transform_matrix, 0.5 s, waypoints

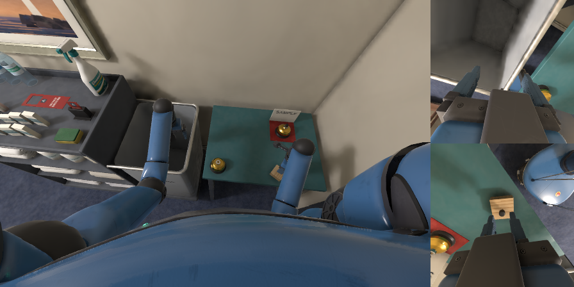R 342 -368 881, 0 0 -100, -73 68 0, 33. L 554 144 928, 0 0 -100, 0 -100 0, 94. Base. Camera 95 -7 1668, 47 -5 -88, -12 -99 0
right matrix: -0.682 -0.731 0.005 0.342 -0.731 0.683 0.000 -0.368 -0.004 -0.003 -1.000 0.881; gripper: 0.033
left matrix: 1.000 0.000 0.000 0.554 0.000 -1.000 0.000 0.144 0.000 0.000 -1.000 0.928; gripper: 0.094
base: 0.000 0.000 0.000

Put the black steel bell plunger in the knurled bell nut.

right matrix: -0.682 -0.731 -0.004 0.344 -0.731 0.682 0.002 -0.368 0.002 0.004 -1.000 0.851
